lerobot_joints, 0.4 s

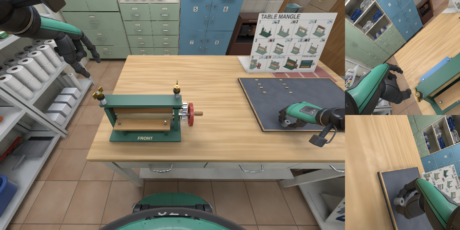R joints 78 101 -98 110 72 -22 -18, 436 -490 31, 19 -33 -93, 87 50 0, 17, tips 15 29 125, 24 60 126, 6 60 126, -10 40 66, -21 39 59. L joints 61 65 -28 129 68 -96 42, 450 238 279, 0 0 -100, -100 9 0, 24, tips 22 -28 125, 21 -99 125, 5 -36 72, -9 -33 67, -19 -33 62. Torso joints 243. Base. Head 0 46. Camera 133 0 486, 60 0 -80, 0 -100 0
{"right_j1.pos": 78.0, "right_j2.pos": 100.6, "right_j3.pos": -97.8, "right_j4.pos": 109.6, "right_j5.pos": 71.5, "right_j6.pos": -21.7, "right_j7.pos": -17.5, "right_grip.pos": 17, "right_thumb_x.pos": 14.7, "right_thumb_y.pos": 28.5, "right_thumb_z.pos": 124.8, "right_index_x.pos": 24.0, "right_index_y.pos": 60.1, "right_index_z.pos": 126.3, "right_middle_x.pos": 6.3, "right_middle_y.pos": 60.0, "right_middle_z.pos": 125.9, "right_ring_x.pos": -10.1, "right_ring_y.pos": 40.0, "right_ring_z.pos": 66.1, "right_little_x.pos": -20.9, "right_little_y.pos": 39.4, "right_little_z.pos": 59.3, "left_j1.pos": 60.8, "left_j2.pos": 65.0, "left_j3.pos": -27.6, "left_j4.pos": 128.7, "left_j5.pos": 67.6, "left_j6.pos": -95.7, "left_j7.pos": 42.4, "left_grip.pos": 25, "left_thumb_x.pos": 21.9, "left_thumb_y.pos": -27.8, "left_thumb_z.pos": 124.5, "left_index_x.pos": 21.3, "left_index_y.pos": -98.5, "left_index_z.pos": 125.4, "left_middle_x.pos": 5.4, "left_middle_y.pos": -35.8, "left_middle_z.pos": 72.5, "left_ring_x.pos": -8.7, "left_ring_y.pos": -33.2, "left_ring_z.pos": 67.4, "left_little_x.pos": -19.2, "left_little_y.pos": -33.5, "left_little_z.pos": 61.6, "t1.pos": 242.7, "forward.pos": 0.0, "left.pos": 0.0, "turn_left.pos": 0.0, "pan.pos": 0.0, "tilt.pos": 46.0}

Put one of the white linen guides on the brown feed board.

{"right_j1.pos": 78.0, "right_j2.pos": 100.6, "right_j3.pos": -97.8, "right_j4.pos": 109.6, "right_j5.pos": 71.6, "right_j6.pos": -21.7, "right_j7.pos": -17.6, "right_grip.pos": 1, "right_thumb_x.pos": 15.8, "right_thumb_y.pos": 43.5, "right_thumb_z.pos": 119.8, "right_index_x.pos": 22.8, "right_index_y.pos": 53.0, "right_index_z.pos": 123.3, "right_middle_x.pos": 6.3, "right_middle_y.pos": 56.0, "right_middle_z.pos": 123.0, "right_ring_x.pos": -10.1, "right_ring_y.pos": 40.0, "right_ring_z.pos": 63.1, "right_little_x.pos": -20.9, "right_little_y.pos": 39.5, "right_little_z.pos": 57.3, "left_j1.pos": 60.8, "left_j2.pos": 65.0, "left_j3.pos": -27.6, "left_j4.pos": 128.7, "left_j5.pos": 67.6, "left_j6.pos": -95.7, "left_j7.pos": 42.4, "left_grip.pos": 25, "left_thumb_x.pos": 22.5, "left_thumb_y.pos": -27.5, "left_thumb_z.pos": 124.1, "left_index_x.pos": 21.2, "left_index_y.pos": -99.0, "left_index_z.pos": 125.5, "left_middle_x.pos": 5.4, "left_middle_y.pos": -35.7, "left_middle_z.pos": 72.4, "left_ring_x.pos": -9.0, "left_ring_y.pos": -33.6, "left_ring_z.pos": 66.6, "left_little_x.pos": -18.4, "left_little_y.pos": -33.5, "left_little_z.pos": 61.8, "t1.pos": 242.7, "forward.pos": 0.0, "left.pos": -0.1, "turn_left.pos": 0.0, "pan.pos": 0.0, "tilt.pos": 46.0}
